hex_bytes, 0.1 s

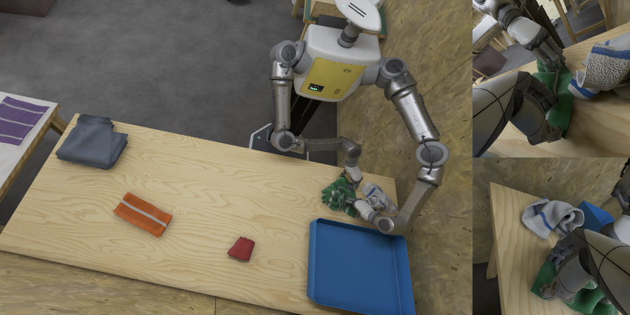R 709 1128 409, 0 100 0, 56 0 -83, 45, tips 14 20 134, 25 81 136, 7 81 135, -12 82 132. L 704 1128 240, 0 100 0, 36 0 -93, 45, tips 14 -20 134, 25 -81 135, 7 -82 135, -11 -82 131. Base. Camera 1150, 7 90 42, 100 -8 0

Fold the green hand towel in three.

7FE8018068008008008FF800800800800800800800800800800800800805805807800800800907800800800800800800800800800800800800800800800
